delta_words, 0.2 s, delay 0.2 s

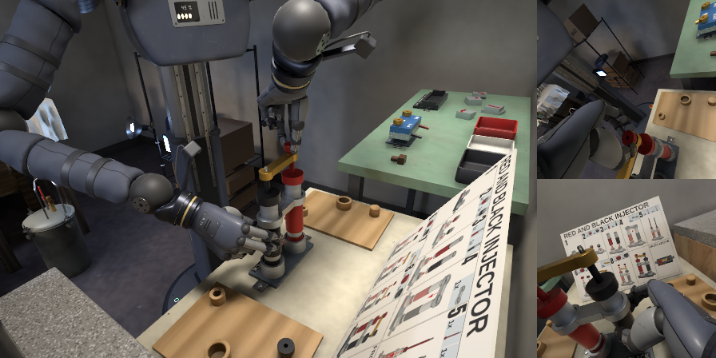R -24 369 471, 70 57 43, 53 0 -85, 30, tips 15 25 124, 24 70 125, 7 69 124, -10 43 56, -22 42 51. L 31 219 542, 0 100 -1, 22 -1 -97, 17, tips 15 -32 123, 25 -63 125, 5 -64 124, -10 -43 56, -22 -42 51. Base. Camera 475, -3 47 88, 100 6 0

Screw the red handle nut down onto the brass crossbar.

R down 3 tipaway 0 close 15t502534487i498481494m499483493r500500500l501499501 L left 1 down 3 cw 38 close 15t503469486i497517494m500515493r500501500l500500500
